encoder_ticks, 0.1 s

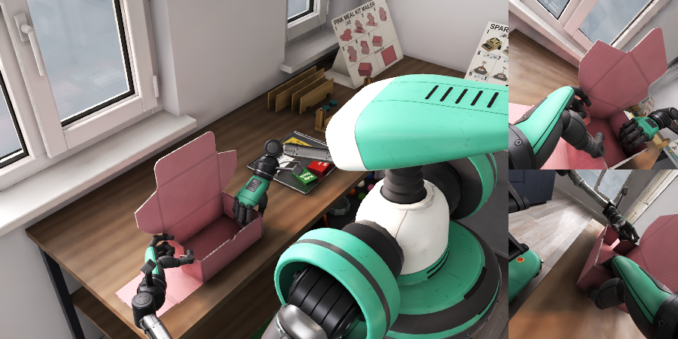R joints 50 37 -48 82 95 -76 -61, 488 -111 26, -13 12 -98, 2 99 12, 4, tips 16 40 122, 22 58 124, 4 59 123, -13 59 122, -28 61 109. L joints 20 33 -20 85 120 -40 -5, 545 107 83, -4 -99 -14, -100 4 -2, 39, tips 16 -9 112, 15 -82 114, 7 -44 74, -10 -40 66, -21 -39 60. Torso joints 222. Base. Camera -190 661 998, 53 -60 -60, -75 -66 -1
2623,2473,1507,2982,3128,1182,1352,4,16,40,122,22,58,124,4,59,123,-13,59,122,-28,61,109,2277,2421,1816,3018,3418,1588,1990,39,16,-9,112,15,-82,114,7,-44,74,-10,-40,66,-21,-39,60,222,0,0,2048

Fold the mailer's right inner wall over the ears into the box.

2623,2472,1509,2984,3129,1185,1356,0,19,64,109,20,44,118,4,54,121,-12,54,120,-27,59,108,2270,2424,1816,3037,3412,1598,1999,47,-1,-5,110,10,-89,114,7,-44,74,-10,-41,66,-21,-39,60,221,0,0,2048
